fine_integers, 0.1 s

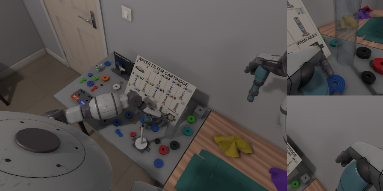R 616 -438 566, 0 0 -100, 100 0 0, 119, tips 21 -14 152, 30 130 154, 6 130 155. L 601 -122 2, -40 -23 -89, -50 87 0, 26, tips 24 -26 134, 25 -89 135, 9 -54 86. Base. Camera 69 -169 1063, 57 15 -81, 31 -95 4
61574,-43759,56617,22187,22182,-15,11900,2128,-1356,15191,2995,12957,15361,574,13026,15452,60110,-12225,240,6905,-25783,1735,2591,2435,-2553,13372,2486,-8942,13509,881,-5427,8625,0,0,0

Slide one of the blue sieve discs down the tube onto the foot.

61598,-43768,56617,22187,22182,-14,11900,2124,-1353,15192,2996,12954,15362,572,13022,15453,60105,-12224,603,6906,-25775,1723,1088,2405,-2964,13196,2583,-8428,13384,881,-5426,8225,0,19,2
